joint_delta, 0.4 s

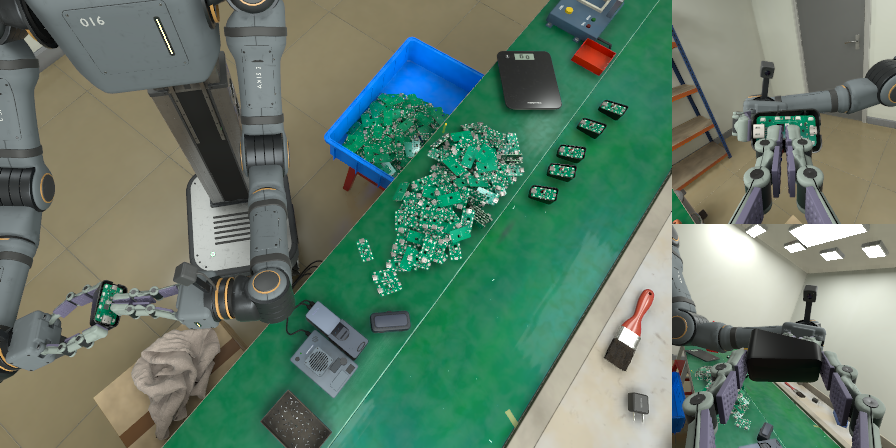R joints 39 11 56 117 -105 -101, 560 -99 422, -18 94 29, 94 8 33, 66. L joints 38 -6 75 82 -98 103, 560 -49 434, -13 -99 -10, -97 15 -17, 2. Torso joints 809. Camera 763 239 1135, -37 7 -93, 17 99 1

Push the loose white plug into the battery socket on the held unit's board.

R503504494473497477490 L505500488483489468498
